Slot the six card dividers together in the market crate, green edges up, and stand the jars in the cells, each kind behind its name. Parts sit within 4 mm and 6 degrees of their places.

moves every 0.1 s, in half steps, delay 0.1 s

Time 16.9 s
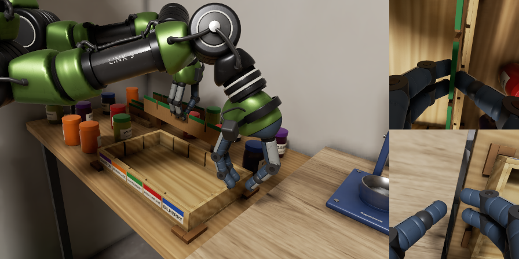C522 R524561343500600500412500547013t500484645i512515647m488515646e424522350 L498560419491600499570507571000t500507644i512492646m488492646e405510421

L509528407
L504530441498500501500
L502524470
L498514488
hold
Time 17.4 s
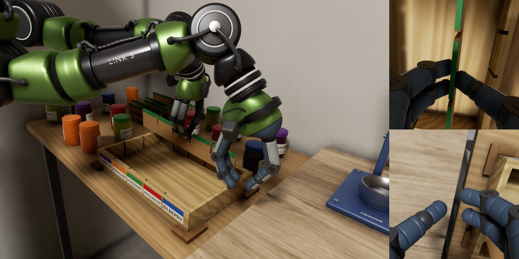C522 R525561343500600500412500547013t500484645i512515647m488515646e424522350 L500565401489599499570508571000t500507644i512492646m488492646e410506413

hold
hold
hold
L498502501498500501500
L498506501495500504500
L497510503493500505500
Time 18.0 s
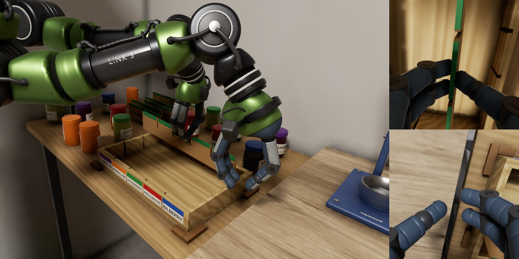C522 R524561343500600500412500547013t500484645i512515647m488515646e424522350 L500567401489599498570509571000t500507644i512492646m488492646e410506413

L497510503493500505500t500478488
L496510501
L496510499
hold
L495504498
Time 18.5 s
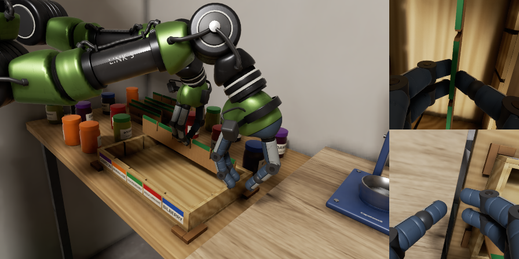C522 R525561344500600500412500547013t500484645i512515647m488515646e424522350 L500569401487599494569513571000t500507644i512492646m488493646e411505414

L494502496
L492502496
L492502496
L492500496
L494500496
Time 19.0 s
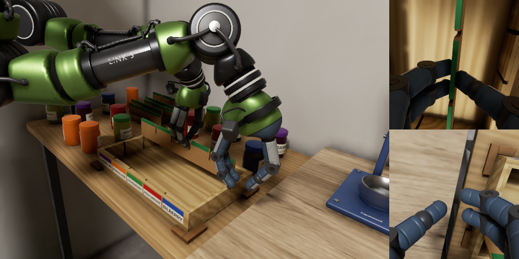C522 R524561343500600500412500547013t500484645i512515647m488515646e424522350 L499570400487599494569513571000t500507644i512492646m488493646e411505414

L495500498
L498502501499500498500
L499504503497500497500
L499506503496500495500
L499506503496500495500
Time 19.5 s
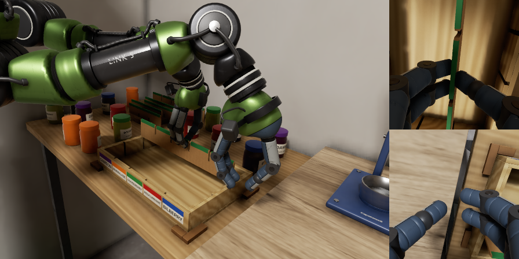C522 R524561344500600500412500547013t500484645i512515647m488515646e424522350 L499570400488599493569513571000t500507644i512492646m488493646e410506414

L499506503496500495500
L499506503
L501506504497502497500
L501506504
L504506505
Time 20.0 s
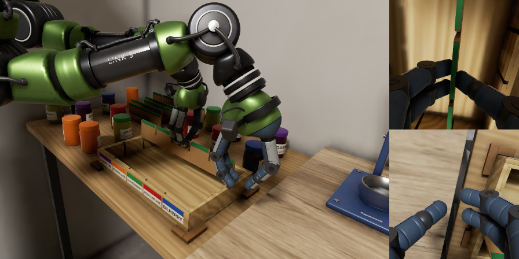C522 R524561343500600500412500547013t500484645i512515647m488515646e424522350 L499571401490599491570513570000t500507644i512492646m488493646e409507415

L497498499500500500500
hold
hold
hold
hold
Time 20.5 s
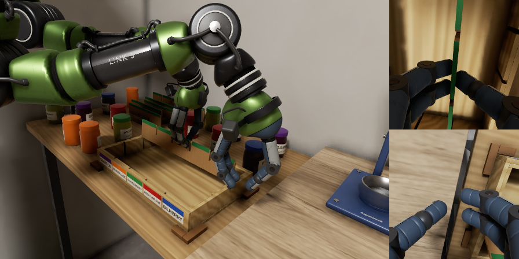C522 R525561344500600500412500547013t500484645i512515647m488515646e424523350 L499570401490599491570513570000t500507644i512493646m488493646e409507415

hold
L496494499
L496488499
L494482500
L494480500
hold
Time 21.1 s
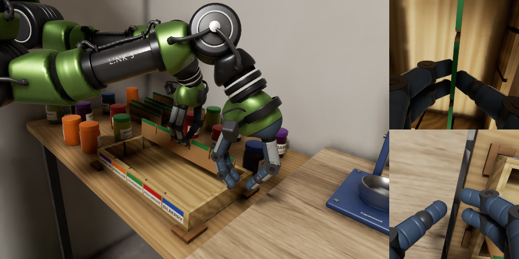C522 R525561343500600500412500547013t500484645i512515647m488515646e424523350 L499569401491599491570513570000t500507644i512493646m488493646e408507415

L496490501500498500500t500478488i500522487
hold
L498496501
hold
hold
L499492498509502497500
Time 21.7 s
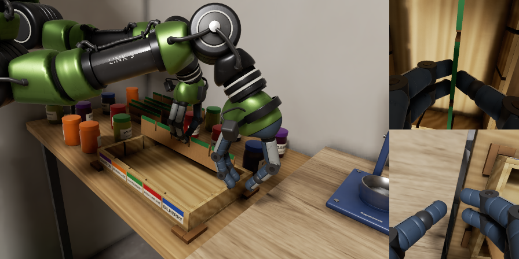C522 R525561343500600500412500547013t500484645i512515647m488515646e424522350 L499567401490599491570513571000t500507644i512493646m488493646e408507415

L501488497518502496500
L501488497518502496500
hold
hold
hold
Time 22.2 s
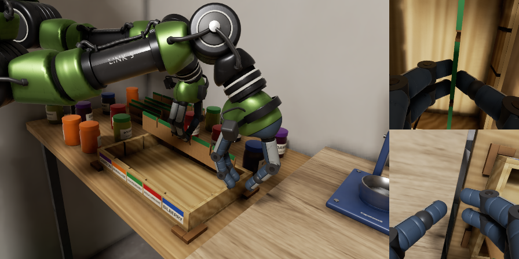C522 R524561343500600500412500547013t500484645i512515647m488515646e424522350 L500566401492600499570506571000t500507644i512493646m488493646e408507413

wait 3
L496500501
hold
hold
L496500501
L496504501
L496510501500498500500
L496512501
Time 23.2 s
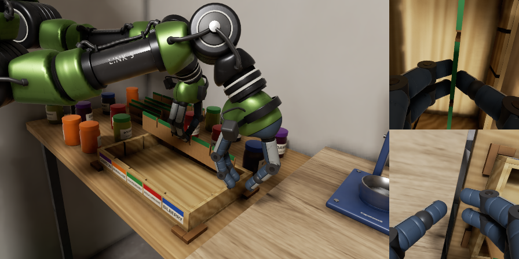C522 R524561343500600500412500547013t500484645i512515647m488515646e424522350 L499566401492600499570506571000t500507644i512493646m488493646e408507413

L497512499
L497510499
L497508499
L495506498
L493502498
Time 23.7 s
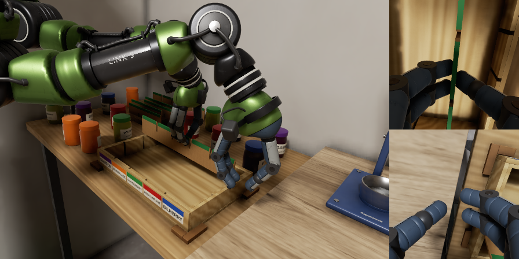C522 R524561343500600500412500547013t500484645i512515647m488515646e424522350 L499569401492600499570506571000t500507644i512493646m488493646e408507413

L492502496
L492500496
L492500496501502502500
L492500496
L495500498498500501500
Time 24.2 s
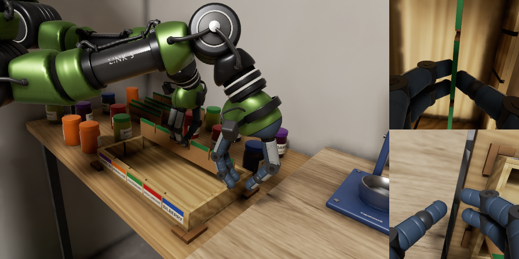C522 R524561344500600500412500547013t500484645i512515647m488515646e424522350 L499570400492600499570506571000t500507644i512493646m488493646e408507413

L496502499
L498504501497500497500
L499504503496500495500
L499506503496500495500
L499504503496500495500
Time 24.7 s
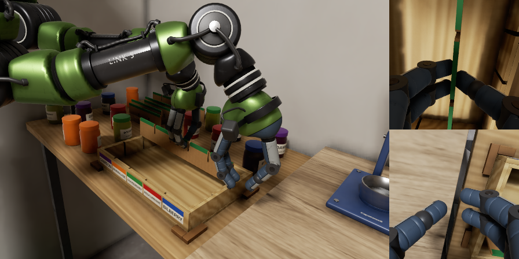C522 R525561343500600500412500547013t500484645i512515647m488515646e424522350 L498570400492600498570507571000t500507644i512493646m488493646e407508414

L499504503496500495500
L499504503
L501502504
L501500504499502498500
L504500505
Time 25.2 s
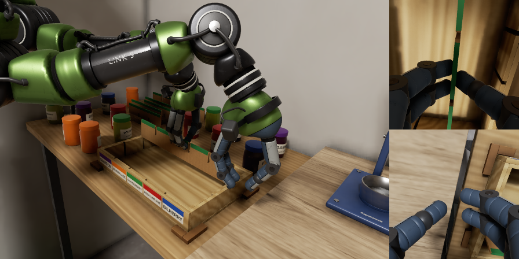C522 R524561343500600500412500547013t500484645i512515647m488515646e424522350 L499571401495600496570506571000t500508644i512493646m488493646e406509414

L504500505499504498500
L501500504
L498502501
L495506498500498500500
L493508498
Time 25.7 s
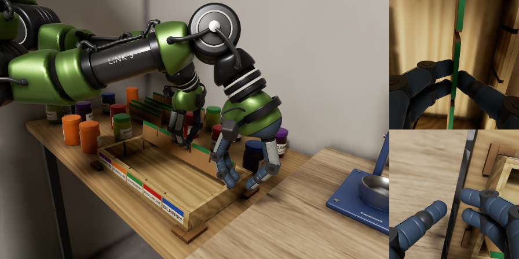C522 R524561343500600500412500547013t500484645i512515647m488515646e424522350 L500572401496600495571506570000t500508644i512493646m488493646e406509415

L493510498
L493512498499498498500
L493512498
L493512498
L494512500500500500500
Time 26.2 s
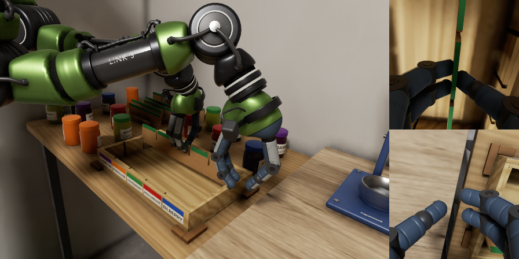C522 R525561344500600500412500547013t500484645i512515647m488515646e424523350 L499574401496600495570506571000t500508644i512493646m488493646e406509415

L496512499
L496512501
L498512501
L496512501
L496514501
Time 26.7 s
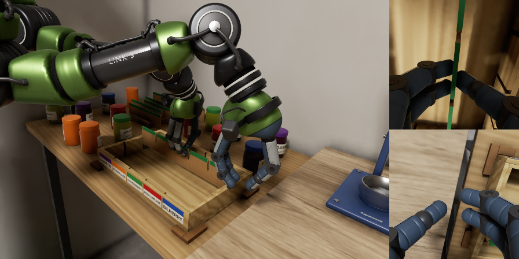C522 R525561343500600500412500547013t500484645i512515647m488515646e424522350 L499577401496600495570506571000t500508644i512493646m488493646e406509415

L496514501
L496512501
L498512501
L497512499
L497512499
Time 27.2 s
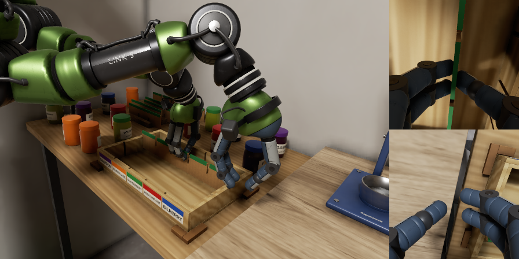C522 R524561344500600500412500547013t500484645i512515647m488515646e424522350 L499580401496600495570507571000t500508644i512493646m488493646e406508415

L496512499
L496512501
L496512501
hold
L498498501
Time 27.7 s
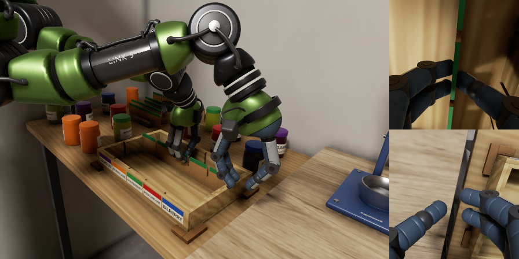C522 R524561343500600500412500547013t500484645i512515647m488515646e424522350 L499582401496600495570506571000t500508644i512493646m488493646e407508414

hold
hold
hold
hold
hold
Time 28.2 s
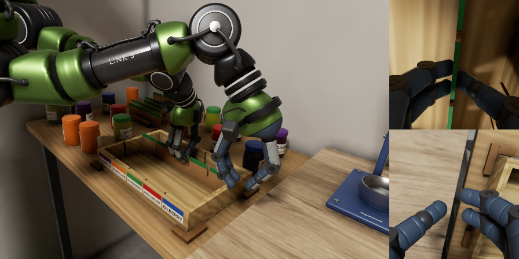C522 R524561343500600500412500547013t500484645i512515647m488515646e424523350 L499581401496600495570507571000t500508644i512493646m488493646e407508414

L496500499
Li500522488m500522487
L496502499
L496506499
L496510501
L496512501
hold
L498498501
hold
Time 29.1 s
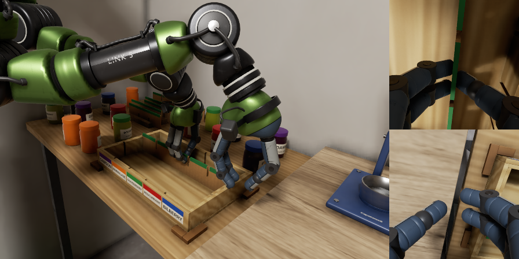C522 R524561343500600500412500547013t500484645i512515647m488515646e424522350 L499582401496600495570506571000t500507644i512493646m488493646e407508414

hold
hold
L496500499
hold
Lt500482491i500518491m500518491
Lt500493497i500507497m500507497
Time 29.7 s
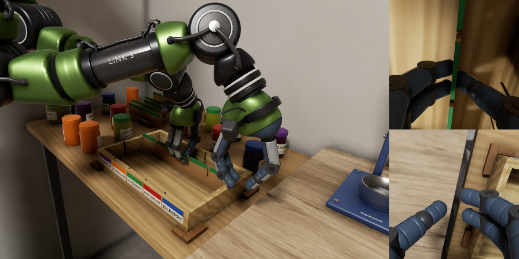C522 R524561343500600500412500547013t500484645i512515647m488515646e424523350 L499582401496600495570506571000t500508644i512493646m488493646e407508414

L496498501t500501500i500499500m500499500
Lt500502500i500498500m500498500
L496496501t500503500i500497500m500497500
Lt500504500i500497500m500497500
L497494499i500497500m500497500
L497484499t500503500i500497500m500497500
L496466499t500502500i500497500m500497500
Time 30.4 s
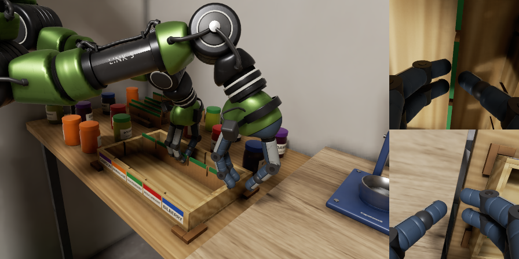C522 R524561344500600500412500547013t500484645i512515647m488515646e424523350 L499581401496600495570507571008t500513645i512488646m488488646e406508415

L496440508t500502500
L496420518t500502501
L494420547502500499500
L489434576
L484456610503500497500
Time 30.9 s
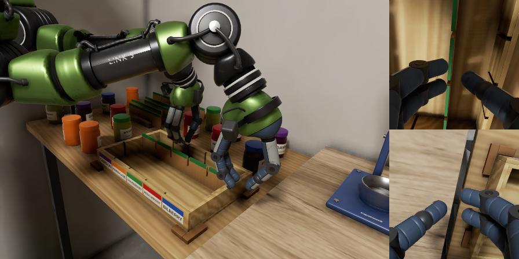C522 R524561343500600500412500547013t500484645i512515647m488515646e424522350 L498569405496600495570506571014t500516646i512486646m488486646e404510416

L484472633
L482484645503500497500
L483486648505500496500
L481488649
L481488649507498495500
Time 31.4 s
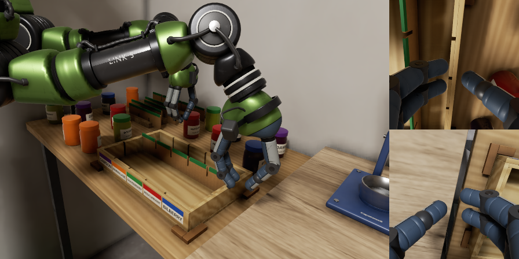C522 R524561344500600500412500547013t500484645i512515647m488515646e424523350 L496564432498600497570503571014t500516646i512486646m488486646e399514425

L482490651507498495500
L482492651
L482494651505500496500
L482496651507500495500
L482498651506500494500
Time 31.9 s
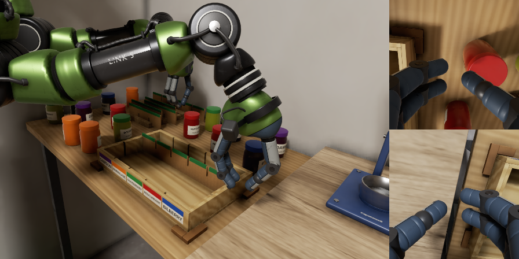C522 R524561344500600500412500547013t500484645i512515647m488515646e424522350 L493562462501600500570499571014t500516646i512486646m488486646e395515434

L481498649506500494500
L481498649506500494500
L481496649
L482498651505498496500
L482498651505498496500
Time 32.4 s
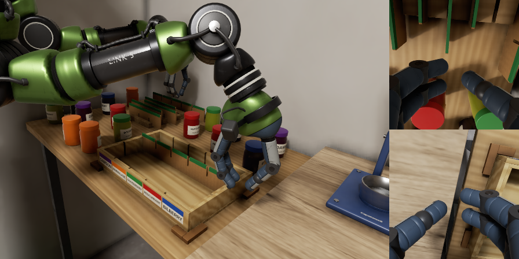C522 R524561344500600500412500547013t500484645i512515647m488515646e424523350 L490562493504600504570494571014t500516646i512486646m488486646e395514443

L482506651507498495500
L482514645
L485532629505500496500
L485550607
L489554576
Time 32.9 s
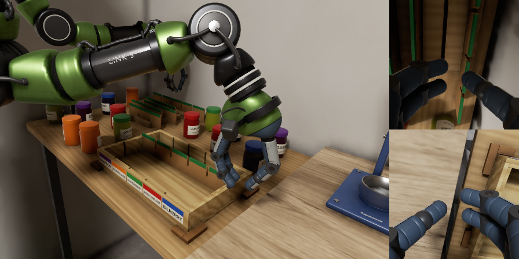C522 R524561344500600500412500547013t500484645i512515647m488515646e424522350 L488565522507600506569491572014t500516646i512486646m488486646e399509456

L492546550
L494528525
hold
L496504501502500499500
hold
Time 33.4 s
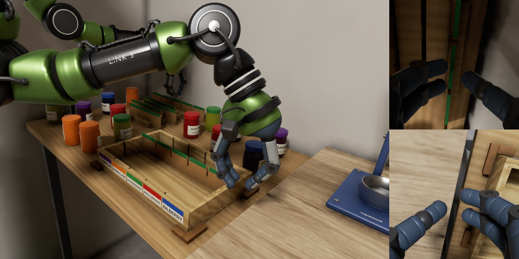C522 R524561344500600500412500547013t500484645i512515647m488515646e424522350 L487573530507600507569490572014t500516646i512486646m488486646e402505462

hold
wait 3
L499496498
hold
hold
L499498498
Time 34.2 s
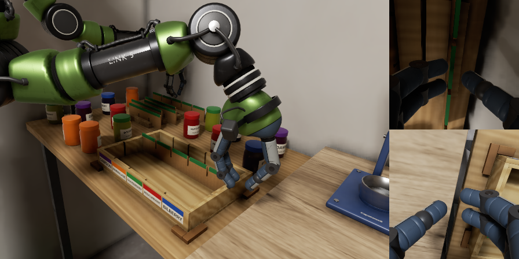C522 R524561344500600500412500547013t500484645i512515647m488515646e424522350 L487573530507599508569490571014t500516646i512486646m488486646e402505462

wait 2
L499510498
L499520498
L499534498
L499538498
L500536500
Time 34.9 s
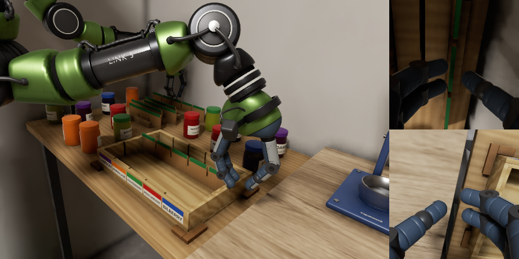C522 R524561344500600500412500547013t500484645i512515647m488515646e424522350 L487576530507599508569490572014t500516646i512486646m488486646e403504462

L500528500
L497518499
L497508499
hold
hold
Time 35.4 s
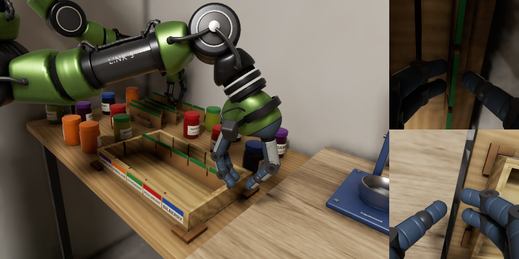C522 R524561344500600500412500547013t500484645i512515647m488515646e424522350 L487581530507599508569490571014t500516646i512486646m488486646e405503464

hold
Lt500494500i500504501m500504501
hold
Lt500494500i500504500m500505500
Lt500494500i500506500m500506500
Lt500494500i500506500m500506500
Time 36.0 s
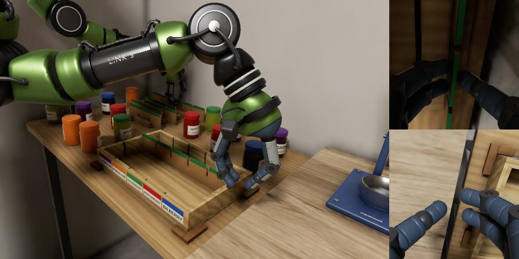C522 R524561344500600500412500547013t500484645i512515647m488515646e424522350 L487581530507599508569490571005t500511646i512489647m488489647e405503464

Lt500499500i500506500m500501500
Lt500489495i500508496m500508496
L497500499t500479487i500515491m500516491
Lt500472482i500521488m500522488
hold
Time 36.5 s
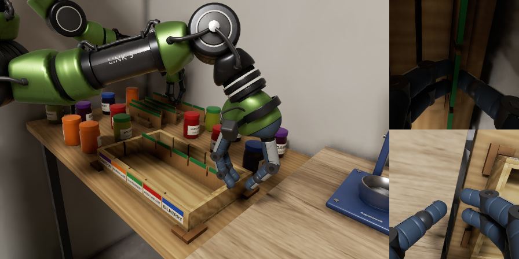C522 R524561344500600500412500547013t500484645i512515647m488515646e424522350 L487581530507599508569490572000t500508646i512492647m488492647e405503464

L498490501t500475484i500521489
L497480499
L497464499
L499448496
L498426488
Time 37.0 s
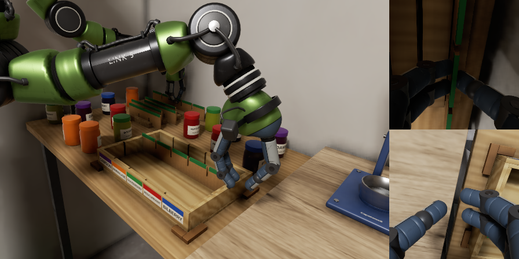C522 R524561344500600500412500547013t500484645i512515647m488515646e424522350 L487579530507599507569490572000t500507645i512492646m488492646e404503463

L499402473
L497392450499500503500
L498390422497500503500
L497410397498500505500
L498436375498500505500
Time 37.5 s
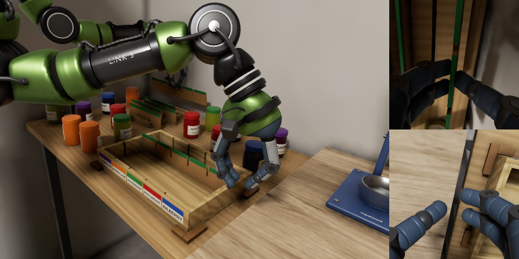C522 R524561344500600500412500547013t500484645i512515647m488515646e424522350 L487561524507599507569490571000t500506644i512492646m488492647e400508458

L497462363496500506500
L497482355496500506500
L498492352496500506500
L497498350496500506500
L497500350496500506500t500476486i500522488m500522488
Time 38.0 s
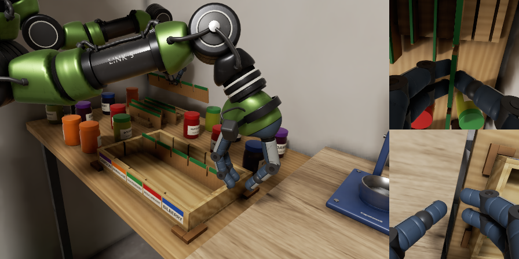C522 R524561344500600500412500547013t500484645i512515647m488515646e424522350 L487553497503600506570494572000t500506644i512492646m488492647e395514446

L495500351496500506500
L498500352496500506500
L498500352496500506500
L498502352496500508500
L496504353496500508500
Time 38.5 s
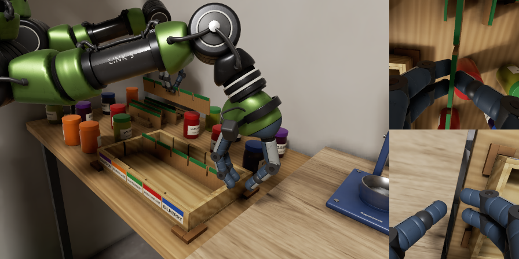C522 R524561344500600500412500547013t500484645i512515647m488515646e424522350 L487553467500600503570498572000t500506644i512492646m488492646e392516435

L496506353496500508500
L498506352496500506500
L498506352496500506500
L498506352496500506500
L496506353496500506500
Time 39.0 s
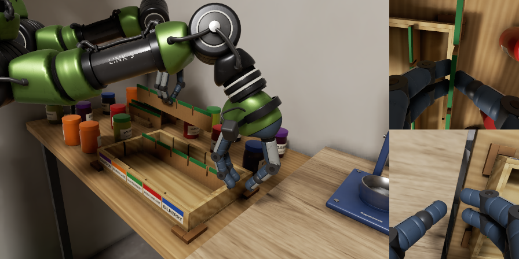C522 R524561343500600500412500547013t500484645i512515647m488515646e424523350 L487554437495600501570503572000t500506644i512492646m488492646e393516427

L496508353
L496508353495500504500
L496512353
L496522365497500503500
L498538388497500503500
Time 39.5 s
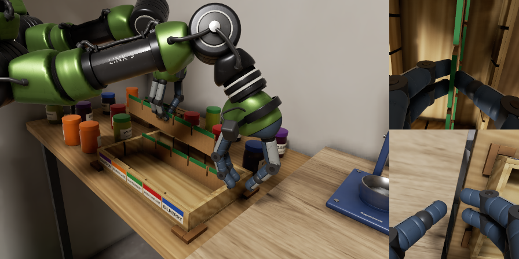C522 R525561343500600500412500547013t500484645i512515647m488515646e424523350 L486556407492600499570506572000t500506644i512492646m488492646e397514417

L498548422
L497548456
L497538480
Lt500477487m500523488
hold
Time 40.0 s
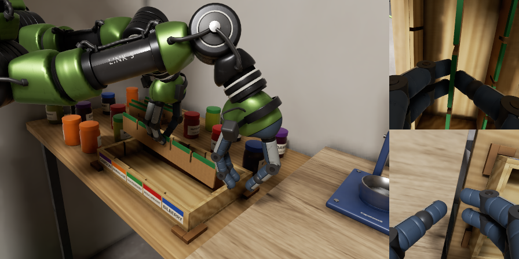C522 R525561343500600500412500547013t500484645i512515647m488515646e424523350 L486565391490599498569508571000t500506644i512492646m488492646e399512412

hold
hold
L496500501
L496504501
L497508503498500501500
L497510503
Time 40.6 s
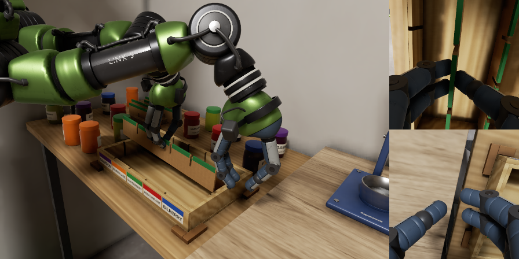C522 R524561343500600500412500547013t500484645i512515647m488515646e424522350 L486566391490599498569509571000t500506644i512492646m488492646e399512412

L497512503
L496510501
L496510499501500502500
L495506498
L494504496
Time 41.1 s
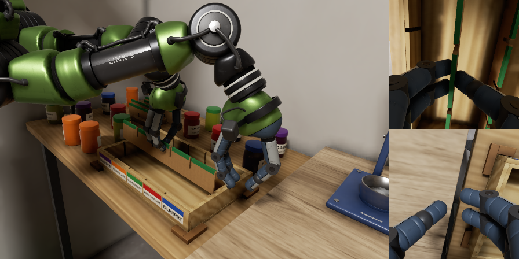C522 R524561344500600500412500547013t500484645i512515647m488515646e424522350 L486569391489599497569510571000t500506644i512492646m488492646e399512412

L494502496
L492502496i500523487
L492500496
L492500496
hold
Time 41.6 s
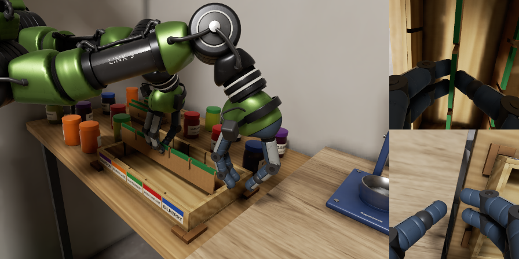C522 R524561343500600500412500547013t500484645i512515647m488515646e424522350 L485569391489599497569510571000t500506644i512492647m488492646e399512412

L496502499499500498500
L498504501
L499506503496500495500
L499506503496500495500
L497506503494500494500
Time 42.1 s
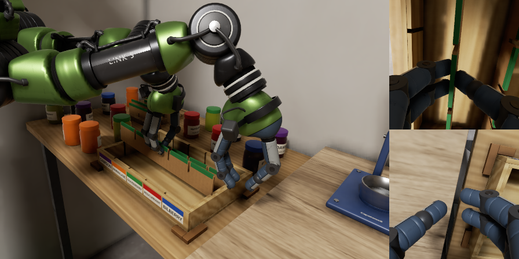C522 R524561343500600500412500547013t500484645i512515647m488515646e424523350 L485570390490599497569510571000t500506644i512492646m488492646e398512412

L497504503
L499504503
L501502504497502497500
L503502503
L502500506499502498500
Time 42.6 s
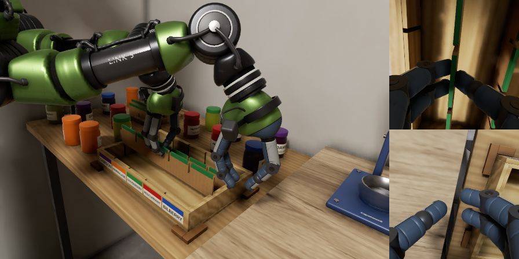C522 R524561344500600500412500547013t500484645i512515647m488515646e424522350 L486571391492600494570510571000t500506644i512492646m488492647e397513413

L502500506500502500500
L501500504
L501502502
L498504501
L495506498499498498500
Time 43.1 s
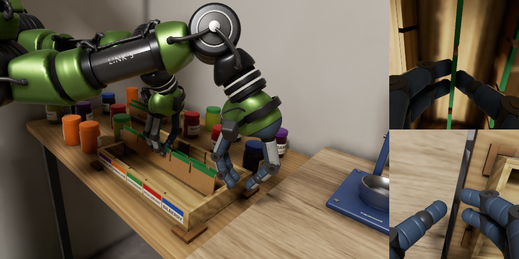C522 R524561343500600500412500547013t500484645i512515647m488515646e424522350 L486572392492599493571510570000t500507645i512492646m488492646e397513414

L493510498
L492512496t500478487m500523487
L493514498
L495514498
L496512499
